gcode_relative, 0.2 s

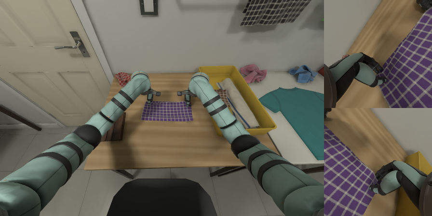R 567 -144 23, -23 1 -97, 97 -4 -23, 22, tips 13 22 104, 18 57 105, 4 57 105. L 577 69 22, -23 3 -97, -96 14 23, 21, tips 13 -23 104, 18 -56 105, 3 -57 105. Base. Head 0 46. Camera 144 0 550, 59 0 -81, 0 -100 0

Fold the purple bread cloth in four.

T1 G91 G1 X6.1 Y0.1 Z0.2 A-0.3 B-4.0 C0.1 S30.7
T1 M100 (thumb) 0.0 -2.4 0.0
T1 M100 (index) -0.1 1.5 0.0
T1 M100 (middle) 0.0 2.0 0.0
T2 G91 G1 X5.5 Y-0.3 Z0.8 A-0.3 B-4.0 C0.0 S30.4
T2 M100 (thumb) 0.0 2.6 0.0
T2 M100 (index) 0.0 -2.9 0.0
T2 M100 (middle) 0.0 -2.5 0.0
